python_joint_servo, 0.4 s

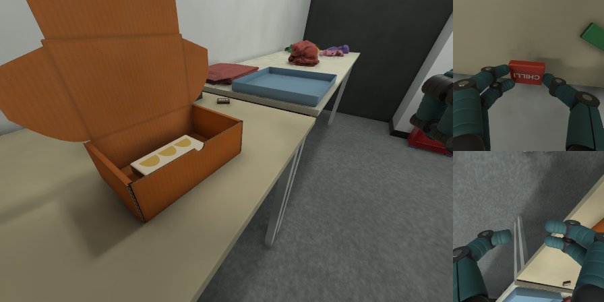R joints 83 89 -74 135 91 -68 -25, 348 -238 155, 7 14 -99, -1 99 14, 43, tips 0 -31 129, 12 29 130, -12 29 130. L joints 85 78 -107 57 106 -51 -35, 519 638 62, 15 23 -96, -86 51 -1, 43, tips 0 29 145, 12 -35 146, -12 -28 146. Torso joints 470. Base. Head 0 35. Camera 196 1 257, 82 0 -57, 0 -100 0
right.servo_j([1.443, 1.548, -1.295, 2.359, 1.589, -1.195, -0.431])
right.gripper.move(0.043)
right.move_thumb(0.000, -0.031, 0.129)
right.move_index(0.012, 0.029, 0.130)
right.move_middle(-0.012, 0.029, 0.130)
left.servo_j([1.477, 1.366, -1.870, 0.993, 1.852, -0.892, -0.612])
left.gripper.move(0.043)
left.move_thumb(0.000, 0.029, 0.145)
left.move_index(0.012, -0.035, 0.146)
left.move_middle(-0.012, -0.028, 0.146)
torso.move(0.470)
base.move(0.000, 0.000, 0.000)
head.move(0.001, 0.609)

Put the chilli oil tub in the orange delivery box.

right.servo_j([1.442, 1.547, -1.296, 2.358, 1.589, -1.194, -0.431])
right.move_thumb(0.000, -0.031, 0.130)
right.move_middle(-0.012, 0.030, 0.131)
left.servo_j([1.717, 1.562, -1.951, 1.519, 1.598, -0.980, -0.245])
left.gripper.move(0.028)
left.move_thumb(0.000, 0.022, 0.143)
left.move_index(0.012, -0.029, 0.145)
left.move_middle(-0.012, -0.022, 0.145)
